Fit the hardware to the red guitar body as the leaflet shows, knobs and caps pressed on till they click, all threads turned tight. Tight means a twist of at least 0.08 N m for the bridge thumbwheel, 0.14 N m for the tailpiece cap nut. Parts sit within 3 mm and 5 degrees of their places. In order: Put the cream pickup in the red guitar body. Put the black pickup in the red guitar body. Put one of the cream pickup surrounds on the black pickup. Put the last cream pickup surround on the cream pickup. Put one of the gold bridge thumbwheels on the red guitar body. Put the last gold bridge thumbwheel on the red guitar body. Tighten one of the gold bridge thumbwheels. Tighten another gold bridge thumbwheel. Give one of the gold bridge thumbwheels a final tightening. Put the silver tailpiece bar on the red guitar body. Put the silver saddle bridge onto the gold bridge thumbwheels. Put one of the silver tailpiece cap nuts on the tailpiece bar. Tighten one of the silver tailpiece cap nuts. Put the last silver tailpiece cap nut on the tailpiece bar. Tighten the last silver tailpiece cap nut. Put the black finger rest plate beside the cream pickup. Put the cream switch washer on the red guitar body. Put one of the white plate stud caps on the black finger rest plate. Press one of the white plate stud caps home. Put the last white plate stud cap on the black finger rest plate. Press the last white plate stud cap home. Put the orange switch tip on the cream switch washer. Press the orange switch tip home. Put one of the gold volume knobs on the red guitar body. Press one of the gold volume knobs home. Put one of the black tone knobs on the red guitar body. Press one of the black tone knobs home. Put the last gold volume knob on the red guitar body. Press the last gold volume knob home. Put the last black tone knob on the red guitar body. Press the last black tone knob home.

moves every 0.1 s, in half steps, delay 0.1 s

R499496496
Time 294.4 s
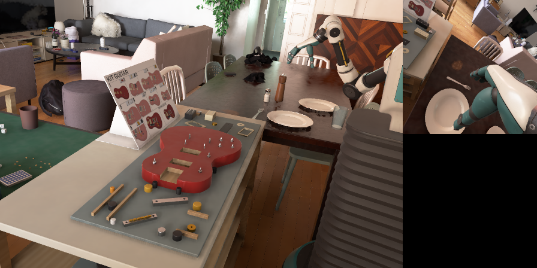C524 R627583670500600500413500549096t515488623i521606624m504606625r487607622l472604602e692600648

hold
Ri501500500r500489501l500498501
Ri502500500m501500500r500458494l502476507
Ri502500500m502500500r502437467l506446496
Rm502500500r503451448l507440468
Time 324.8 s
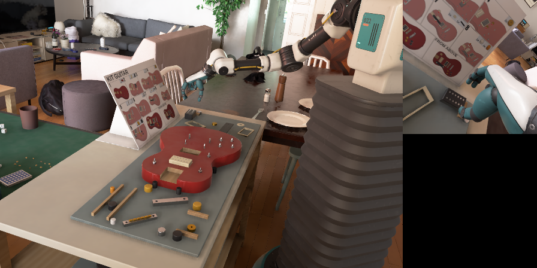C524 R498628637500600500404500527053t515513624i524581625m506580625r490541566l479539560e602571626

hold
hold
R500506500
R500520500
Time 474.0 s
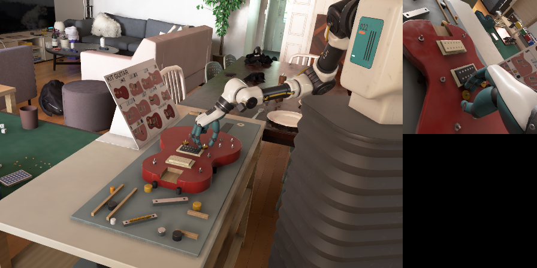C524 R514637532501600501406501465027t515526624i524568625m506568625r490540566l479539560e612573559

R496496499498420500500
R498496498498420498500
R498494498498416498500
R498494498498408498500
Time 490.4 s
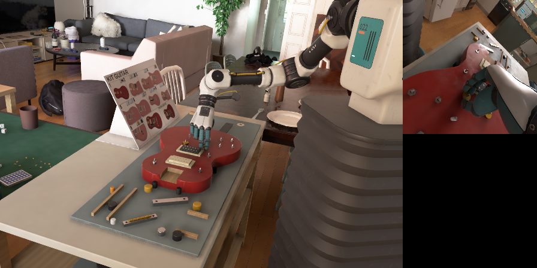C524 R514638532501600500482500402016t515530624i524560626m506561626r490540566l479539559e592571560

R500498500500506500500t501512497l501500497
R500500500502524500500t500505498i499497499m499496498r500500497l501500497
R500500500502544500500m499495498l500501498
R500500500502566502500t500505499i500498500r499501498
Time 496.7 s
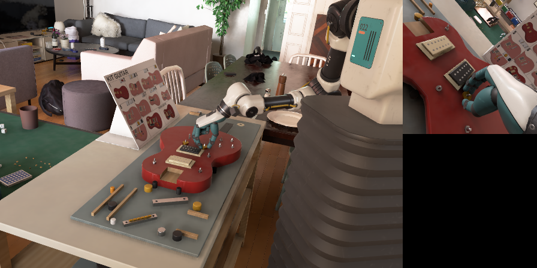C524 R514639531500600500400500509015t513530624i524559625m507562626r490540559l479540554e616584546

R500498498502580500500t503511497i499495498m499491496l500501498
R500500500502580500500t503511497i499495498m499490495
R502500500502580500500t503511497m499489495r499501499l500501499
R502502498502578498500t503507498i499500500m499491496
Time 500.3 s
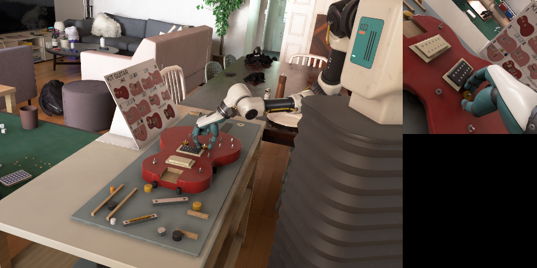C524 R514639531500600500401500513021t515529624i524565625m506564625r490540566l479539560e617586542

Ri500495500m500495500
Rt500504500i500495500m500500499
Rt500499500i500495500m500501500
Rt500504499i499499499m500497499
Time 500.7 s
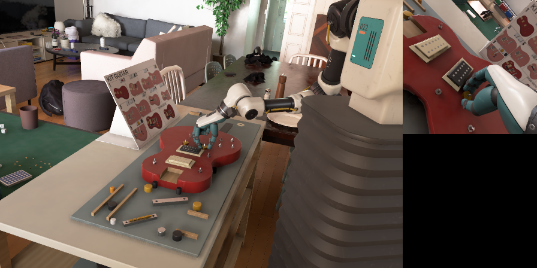C524 R514639531500600500401500513017t515530625i524560626m507563625r490540566l479539560e617586542

Rt501509497i499497498m500493498r500500498l500501498
Rt501514496i499495498m499492498r500500497l500500497
R500498498500504500500i499494498r500500497l501500497
R500498498500516500500m499493497r500500497l501500497
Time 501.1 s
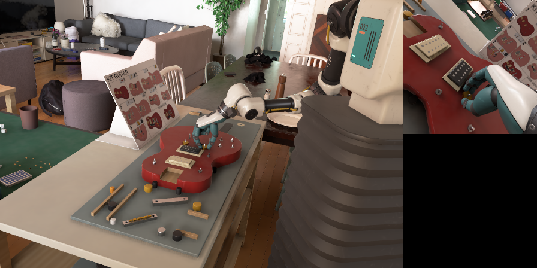C524 R514639531500600500401500513014t516531624i524560625m506562625r490540564l479539557e617586542

R500500498500532500500m500493497r500500497
R500500498500548500500t501511497r500500497l500500498
R500498498502558500500t501509498i499496499m500494498r500500497l500500498
R500500498502564500500t502511497m500493497l500500498
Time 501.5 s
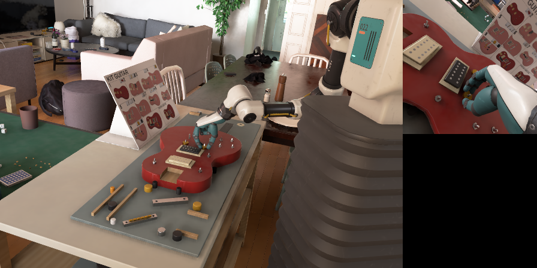C524 R514639531500600500407500536014t514532624i524559625m506562626r491540560l479539554e616590536

R500500500502564500500t504512497m499491497r500501497l500501498
R502500500500564500500m499490496
R502500500500564500500l500501499
R502500498502562500500t506511497i499497499r499501499l500501499
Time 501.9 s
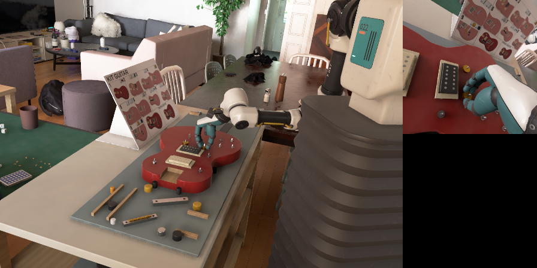C524 R513639531500600500431500572013t512533624i524558625m506563626r491541557l479540552e612596521

R502500498502558498500
R502500498502550498500t508511497r499501499l500501499
R502500498500538498500
R504502499500522498500
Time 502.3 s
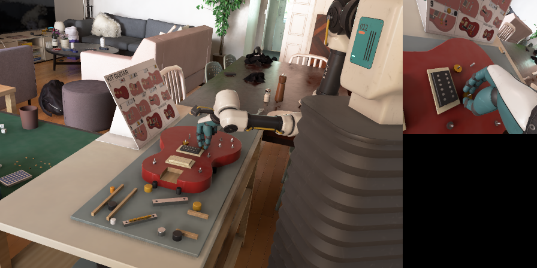C524 R513638531500600500461500592010t516535623i524557624m506563626r490542556l478541551e604598512

Rt501502500i499500500r500501500
Rt501500500i500501500m499491496r500501501l501499502
Rt500501500r500500502
Rm500493497
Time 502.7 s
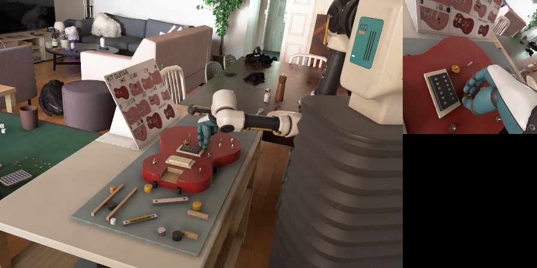C524 R513638531500600500467500594011t516534624i523557624m506563626r490542557l478541552e602598510

R504498497t500501500m500498500r500499500l500501500
R504492497500498500500t500499500m500501501r500500498l500500499
R504490497500492500500t500497500i500502500m500503500l500500499
R504490497500484500500t500495500i500504500m500505500l500500499
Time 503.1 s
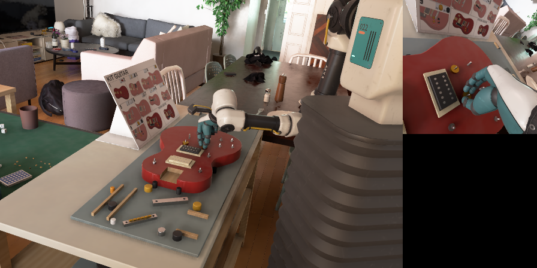C524 R513638531500600500466500594012t517534624i523558624m506564626r490542557l478541552e602598510

R500494498500462500500t499494501i500508501m500505500r500499502l500500502
R500496500500436500500t499495501i500508501m500503500r500499506l500499503
R500496500500416500500t499496500r500499506
R500496500500406500500l501499505
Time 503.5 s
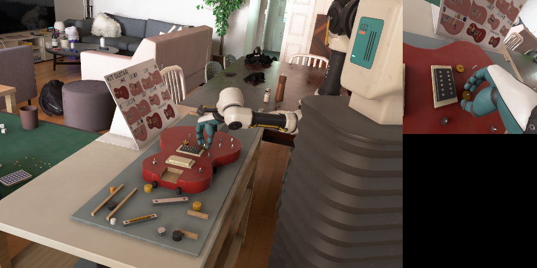C524 R514637531501600500439500579025t516527624i523566625m506569626r490541560l478540554e607598515

R500498498500406500500i500501500r500500502l501499504
R500498498498412500500r500500502l501499504
R500500498498430500500r500500502l500500502
R500504498498450502500r500500502
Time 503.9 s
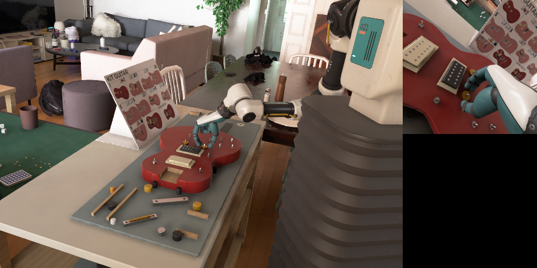C524 R514637531501600501405501530027t515526624i523568625m506569626r490540564l479539559e616591534

R499506496498472502500
R499506496
hold
hold
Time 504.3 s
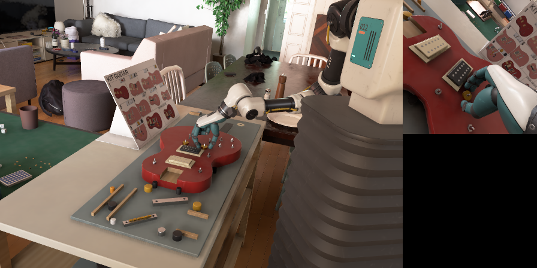C524 R514639531500600500401500513027t515526624i523568625m506569626r490540566l478539559e617586543

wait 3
R498500498m500500499
hold
R498500498
hold
Rt500500501m500500501
Rt500501500
Rt500507499i500497500m500497500r500500499l501500499
Rt501513497i499494499m500494498r500500497l501500497
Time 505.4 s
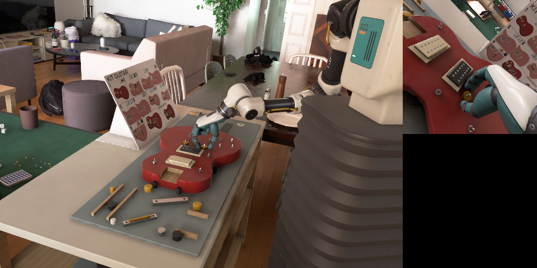C524 R514639531500600500401500513028t515526624i523568625m506568625r490540566l478539559e617586543

Rt501514497i499493499m500493498
R500500498500510500500t501512497i500494499m500495498r500500497l501500497
R496498499500522500500t501511497i500495499m500496499r500500497
R495500497502540500500t501511497m500496499l500500498
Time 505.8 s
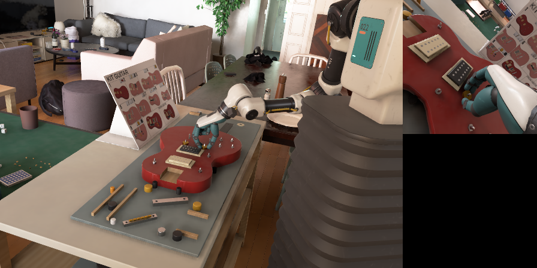C524 R514639531500600500401500515017t515531623i523563625m506563624r490540562l479539556e617586542

R495500497502554500500t501512497i499495499m500496499r500500497l500500498
R497500496502562500500t502512497i499496499l500500498
R498500498500564500500t504513497i499496499m500495499r500501497l500501498
R498500498500566500500m500494498l500501498
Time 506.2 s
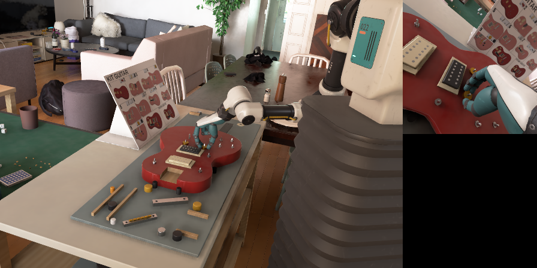C524 R514639531500600500411500546015t513532623i523560625m506563624r490540559l479539553e615593530

R498500498502566500500m499493498
R498500498502564500500t505512496m499492497r500501499l500501499
R500500498502560500500
R500500498502554500500t508512496r499501499l500501499
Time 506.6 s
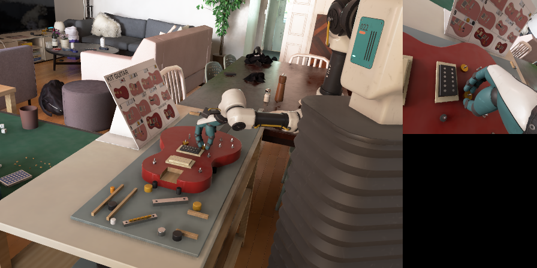C524 R513639531500600500439500579014t512533623i523559624m506564625r490541557l478541552e609597517

R500500500502546500500
R500500500502530500500
Rt503509498m500490496r500501500
R504500499500504498500
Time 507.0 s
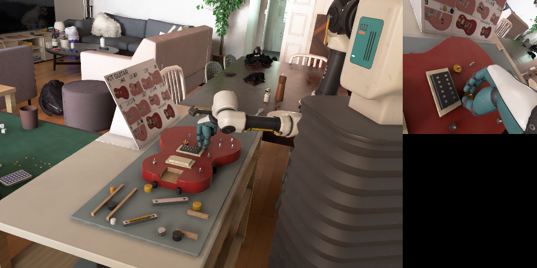C524 R513639531500600500465500594011t517535623i523558624m506564625r490542556l478542551e602598510

R506500499500502498500
hold
R504498499t501506498m499494498
R504494499t500501500m500499500
R504490499500498500500t500498500i500502500m500502500
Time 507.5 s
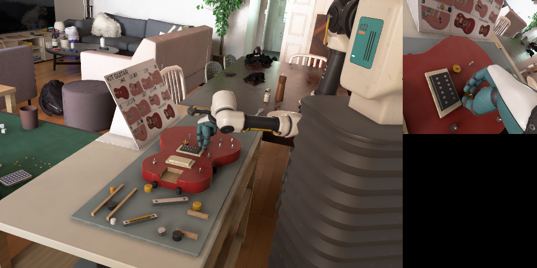C524 R513639531500600500466500594011t517535623i523558624m507564625r490543556l478542551e602598510

R504488499500492500500t500496500i500504500m500504500
R504488499500476500500t500496500i500504500
R502492500500450500500t500496500i500504500m500502500
R502496500500428500500t499496501i500504501r500500503l500499501
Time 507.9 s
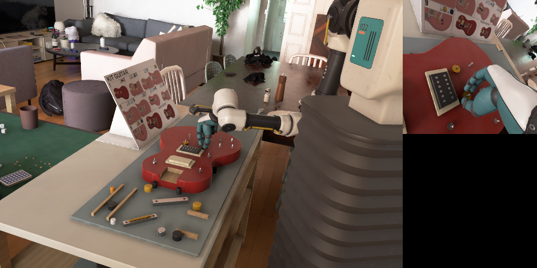C524 R513637531500600500460500592019t517531623i523561624m507568625r490543556l478542551e603598512

R502498500500414500500t499496501i501505501r500499504l501498505
R500496500500410500500r500498507l500499504
R500496498500410500500t499498500l501499506
R500500498498422502500i500501501r500500503
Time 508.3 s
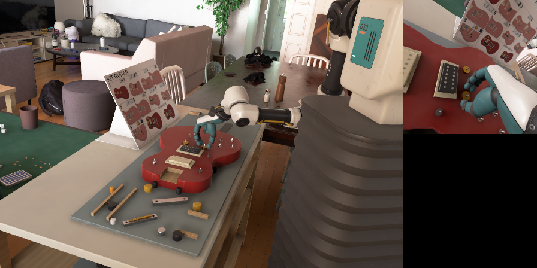C524 R514637531501600501418500558026t516527624i524567625m507569625r490542561l478540554e613594526

R499504496498440502500r500500502l501499504
R499506496498464500500r500500502
R499504496l500500501
R500504498500494500500r500499501
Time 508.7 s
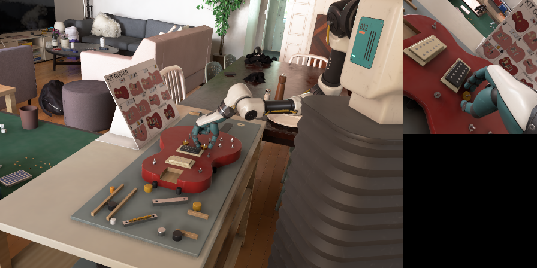C524 R514638531500600500402500519028t515526624i524568626m507569625r490541565l479539559e617587540

hold
R500500498500500500500i500501500
hold
hold
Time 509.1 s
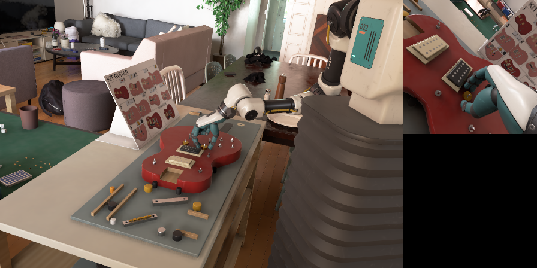C524 R514639531500600500401500516028t515526624i524568626m507569625r490540566l479539560e617587541

Rt500504500i500494500m500495500
hold
Rt500504500i500494500m500495500
Rt500501500i500493499m500495500
Rt500499500i500493500m500495500
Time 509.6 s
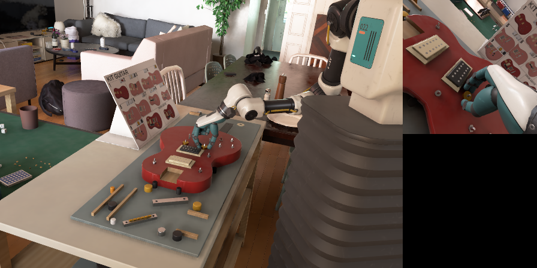C524 R514639531500600500401500516020t515528624i524563626m507564625r490540566l479539560e617587541

Ri500494500m500499500
Rt500506499i499498499m499497499
Rt501515496i499496497m499494497r500500497l500500498
Rt502522493i498492496m499490495l501500497
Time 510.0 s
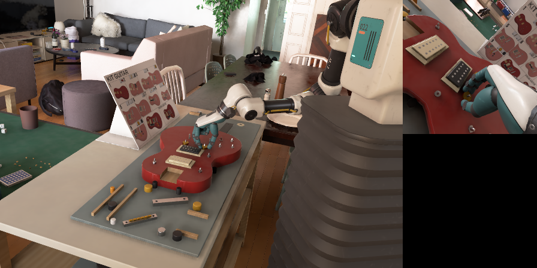C524 R513639531500600500401500516017t515528624i524558626m506562626r490540566l479539560e617587541

Rt502521493i498491496m500490495r500500497
R498498500500504500500i498491497m500489496r500500497l501501497
R498498500500510500500t501519494m500489495r500500497
R500498498500520500500t500519494r500500497l500500498
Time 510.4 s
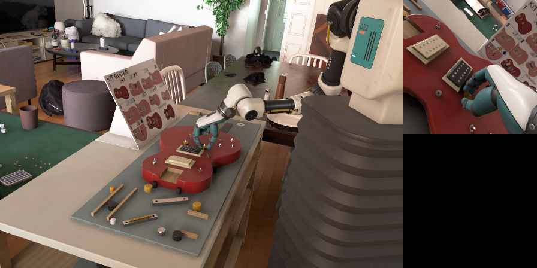C524 R514639531500600500401500517013t516531624i524558625m506561625r490540562l479539556e617587541

R500500498502530500500r500500497l500500498
R500500500502538500500
R500500500502542500500m499488495r500501498l500501498
R500500500500544500500
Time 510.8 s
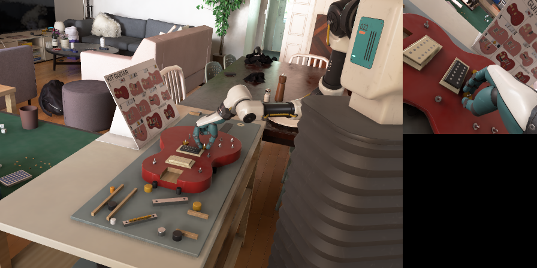C524 R513639531500600500406500535012t515533624i524557625m507562625r490540559l479540553e616591534

R500500500500542500500
R502502502502542500500t503514495i499495498r500501499l500501499
R504506501502540498500i499497499m500491496
R504506499502538498500
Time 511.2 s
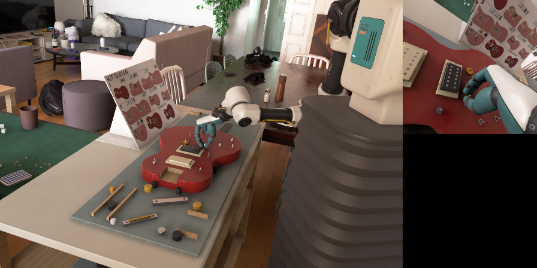C524 R513638531499600500420500559005t514537622i523553623m506560625r490541557l478541552e613595525

R504506499500534498500t503507498i500499500m499493498r499501500
R506506499500526498500t502501500i501502501m499496499r499501501l501499502
R506506499r500500503l501499503
R506506497500506498500t502502500m500495499
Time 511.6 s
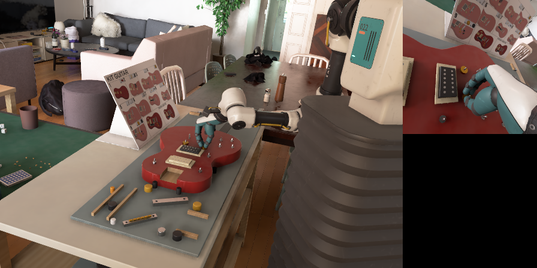C524 R513638531499600500435499576004t513537622i523552623m506560624r490542557l478541552e610597518

Rt502503499i499500500
Rt502504499m500494499
Rt502505499i500499500
R503504495t502502500i500501500m499496499r500500501l500500501
R503498495500498498500t501495501i501508501m499502500r500500502l500500502
R503484495t501489501i501513501m500507500l500500503
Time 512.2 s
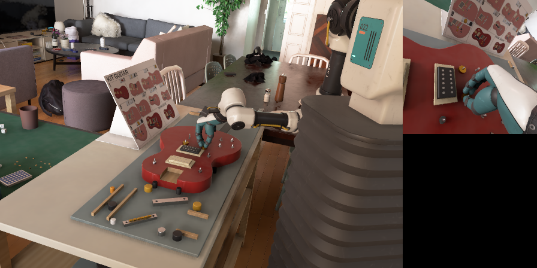C524 R513638531500600501436499577005t514537623i523554624m507560625r490542560l479540555e609597518

R502466498t500488502i501512501m500508500r500500502l500500503
R486460502500484500500t500491501r500500502
R469470506500464500500t500497500m500502500r500500502
R451484513500444500500t500499500r500500502l500499501
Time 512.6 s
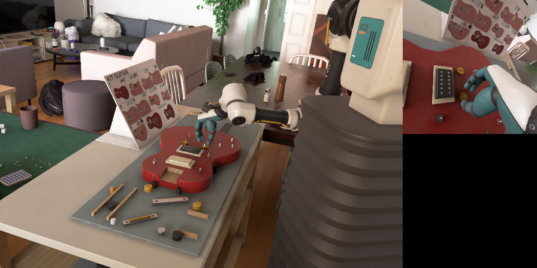C524 R513633531500600501433500575027t515526624i524567625m506568625r490542563l478540558e609596520

R442492518498432500500
R440496518498428500500r500499501
R442500516500430500500r500499501l501499501
R453512511500444502500
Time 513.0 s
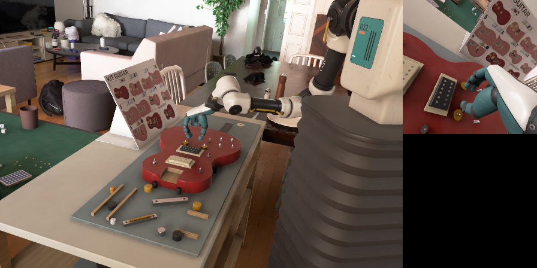C524 R503632535501600500409501541029t515525624i524568625m506569625r490541565l478539559e604591536

R471528506500464502500
R486534502498482502500
R496532499
R500518498
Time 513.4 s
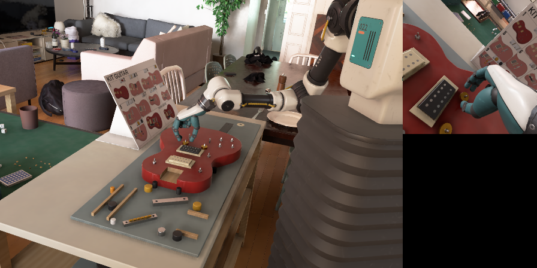C524 R496636537500600500401500513029t515525624i524568625m506569625r490540566l479539560e600588541

R502508498
Rt500501500
hold
hold
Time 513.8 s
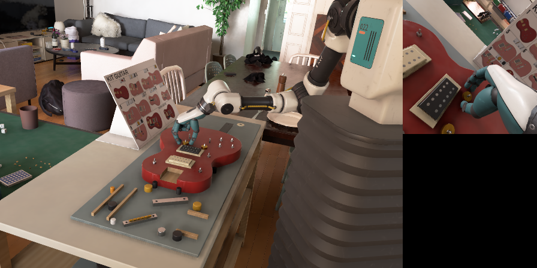C524 R496639537500600500401500513028t515525624i524568625m506569625r490540566l479539560e600588540

Rt500505500i500495500m500495500
hold
Rt500506500i500495500m500495500
Rt500506500i500495500m500495500
Rt500506499i500495500m500495500
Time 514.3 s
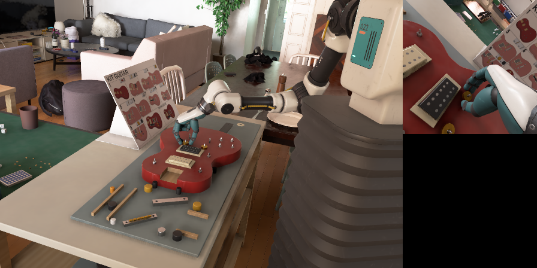C524 R496639537500600500401500513021t515527625i524563625m506563625r490540566l479539560e600588540

Rt500507499i500495500m500499500
Rt500505500i499495500m500501500
Rt500503499i499499499m500498499
Rt501508498i499497499m500495499l500501499
Rt501514496i499495498m500493498r500500497l500500497
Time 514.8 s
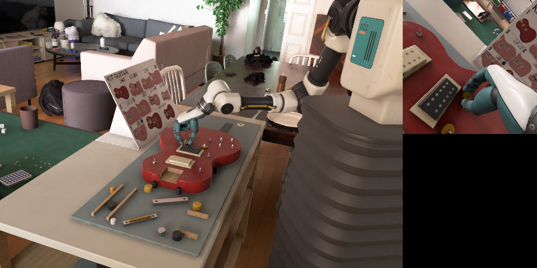C524 R496639537500600500401500513016t515529625i524558625m506562625r490540566l479539560e600588540

R500502500502506500500t502517495i499493498m499493497
R502502498502516500500m499493497r500500497l501500497
R502502498500530500500i499493497m499492497r500500497l501501497
R500502498500548500500
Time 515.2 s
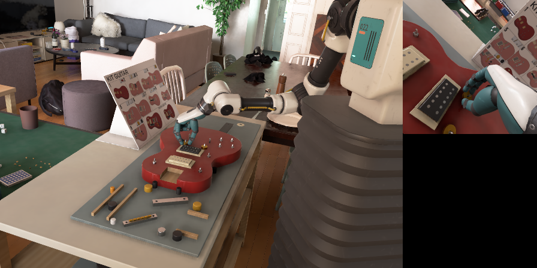C524 R496639537500600500402500519013t514531624i524557625m506561626r490540562l479539556e600589539

R500502500500560498500r500500497l500500498
R502502500502566498500i498495499r500500497l500500498
R502502500502566500500
R502502498502566500500t507516496m500490496r499501498l500501498
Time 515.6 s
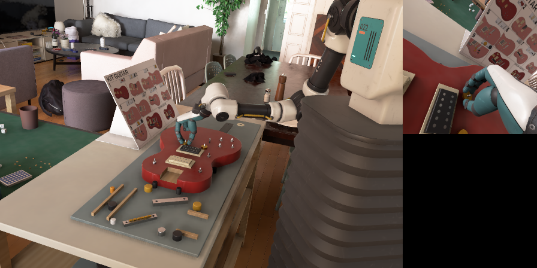C524 R496639537500600500417500555013t511531624i524556625m506562626r491540559l479540553e597593529

R502502498500566500500
R502502500500564498500
R504502499500558498500t511515496m499489495r500501499l500501499
R504502499502550498500
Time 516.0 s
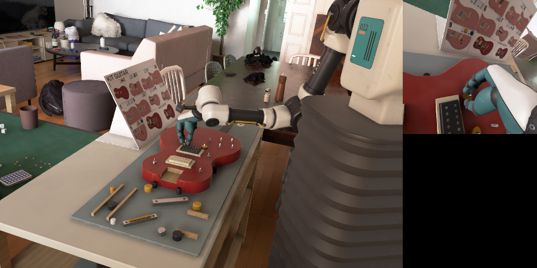C524 R495638536499600500447500585011t511532624i523554625m507563626r490541557l479541552e591596518

R506504499502540498500t505512496m499486494r500501499l500501499
hold
Rt498510497i500498499m499489496r500501499
hold
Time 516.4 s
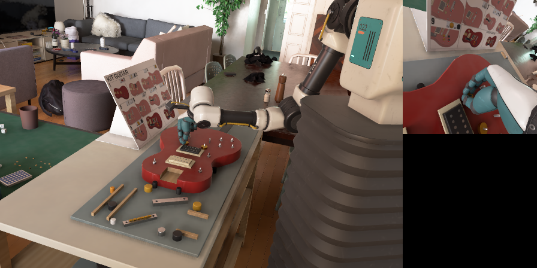C524 R494639537500600500465500594004t519539622i523552624m507563626r490542556l478542551e585596513

hold
R510498499t497506498i500500499m500490496
R508494499t497499500i500505501m500495497r500499503l500500502
R508490499500494498500t496491501i501512502m500502498r500498508l501497505
R506490499500484500500t496487502i501515502m499505499r500499506l500498506
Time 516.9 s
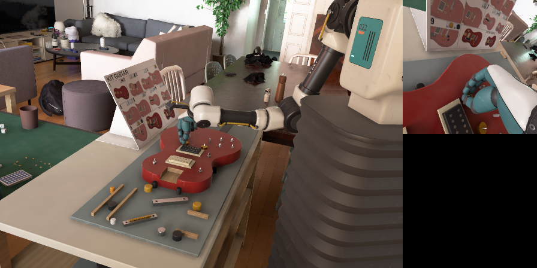C524 R495638537500600500465500594006t518538623i523554624m507563626r490542557l478542552e584596513

R506492499500458500500t497487502r500499503l500499503
R502494500500434500500t499493501r500500502l500500502
R502496500500416500500m500501500r500500502l501500502
R500496500500410500500r500500502
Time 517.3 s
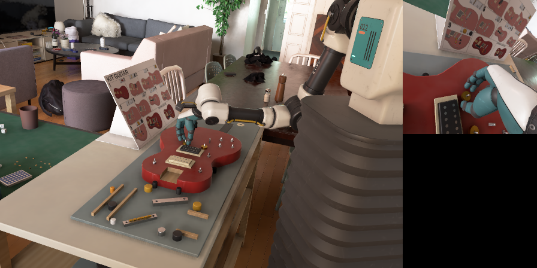C524 R496637537501600500437500578028t515525625i524568625m506568626r490541563l478539557e590596518

R500498500500410500500r500500502l500500502
R502498498498416500500
R502502498498436502500
R500504498498458502500l501500501
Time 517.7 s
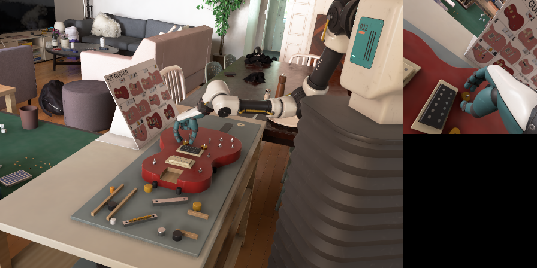C524 R496637537501600501405501530029t515525625i524568625m506569625r490541565l478539559e599592534

R500506498500478500500
Rt500501500
R500500498
hold
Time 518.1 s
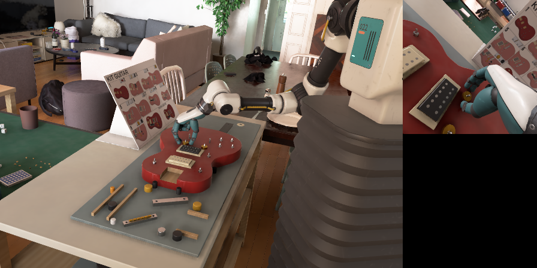C524 R496639537501600501401501516028t515525625i524568625m506569625r490541566l479539560e600589539

hold
Rt500506500i500495500m500495500
hold
Rt500506500i500495500m500495500
R500500498t500501499i500495500m500495500
